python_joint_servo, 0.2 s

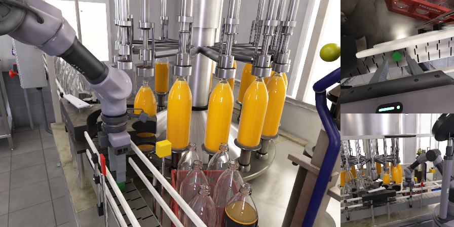R joints -30 30 101 -15 56 15, 436 230 207, 0 0 -100, 0 -100 0, 52. Torso joints 172. Camera 259 -340 636, 49 79 -38, 86 -51 4
arm.servo_j([-0.515, 0.531, 1.769, -0.261, 0.979, 0.255])
arm.gripper.move(0.052)
torso.move(0.172)

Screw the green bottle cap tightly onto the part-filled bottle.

arm.servo_j([-0.515, 0.557, 1.781, -0.248, 0.934, 0.268])
